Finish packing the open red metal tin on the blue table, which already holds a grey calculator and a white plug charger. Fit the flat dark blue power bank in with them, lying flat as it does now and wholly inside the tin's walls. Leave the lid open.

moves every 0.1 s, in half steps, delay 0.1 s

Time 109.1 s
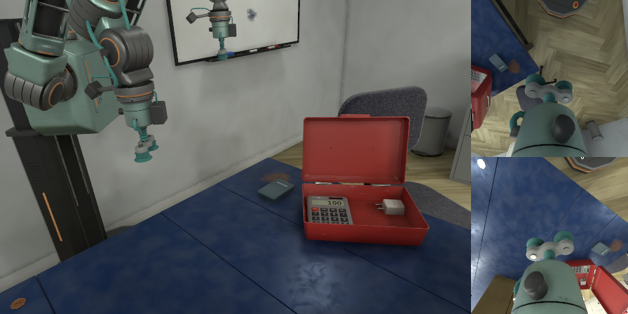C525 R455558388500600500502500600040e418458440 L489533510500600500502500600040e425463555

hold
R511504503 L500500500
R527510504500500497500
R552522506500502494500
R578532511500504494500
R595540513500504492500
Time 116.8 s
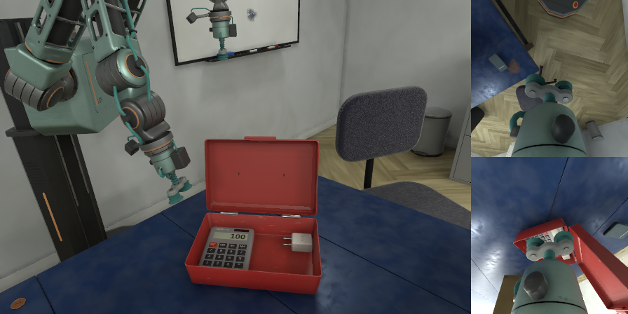C525 R466585398527596492528500596040e431468437 L489533510500600500502500600040e425463555

R494468599503518511500e473476595
R509474600504518510500
R525480598504518510500
R546492588506518511500e494502547
R564500578507518510500e507508513
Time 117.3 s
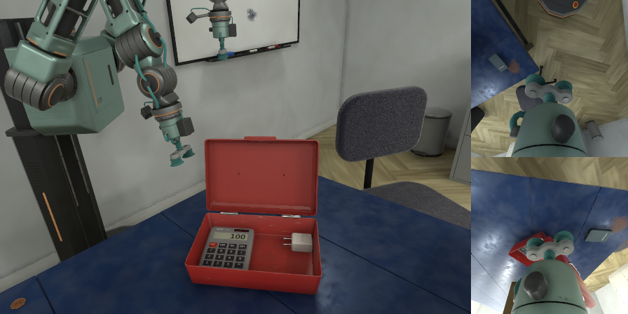C525 R466578424517598491544500590040e425463461 L489533510500600500502500600040e425463555

R579510565506520508500e527520498
R588518550506520508500e544534495
R594524537507518507500 L500500500
R597528529506516506500
R597534517506516506500
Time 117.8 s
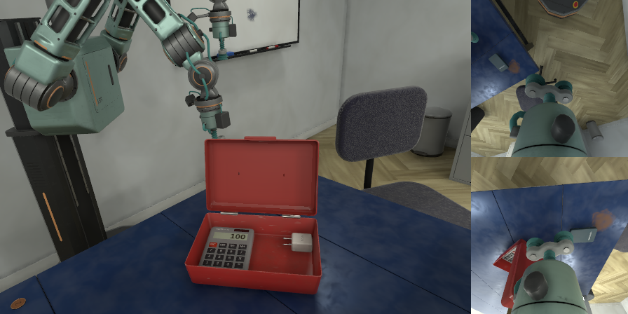C525 R486580440507600494559500581040e433470462 L489533510500600500502500600040e425463555

R596538509506516506500
R596542503506514506500
R595544499506512503500
R586546494504510501500
R572546491504508501500
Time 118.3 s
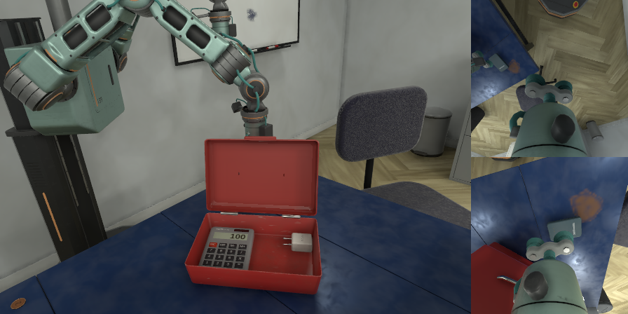C525 R512590443501600499569500572040e449489453 L489533510500600500502500600040e425463555

R548538493
R527528495
R510514498
hold
hold
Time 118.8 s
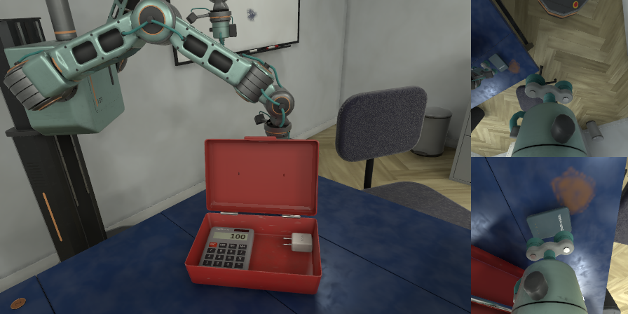C525 R523599442500600501572500569040e456503448 L489533510500600500502500600040e425463555

hold
R500512500
R499524501
R499540501
R500548500
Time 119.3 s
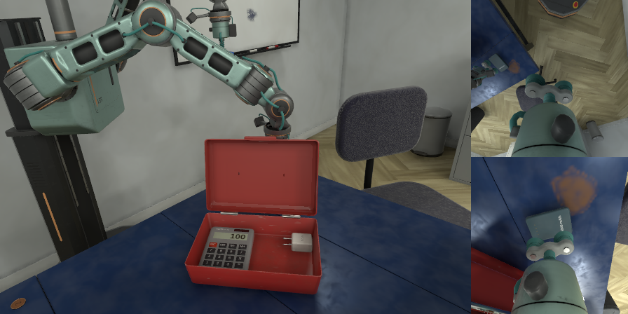C525 R523602442500600501572500570040e456504448 L489533510500600500502500600040e425463555

R500546500
R500536500500500500460
R497528500
R499524501
R500518500
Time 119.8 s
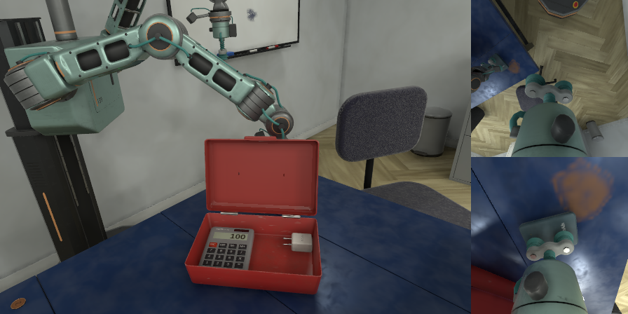C525 R523612442500600501572500570040e459512448 L489533510500600500502500600040e425463555

R501510499
R500508500
R500508500500500500500
hold
hold
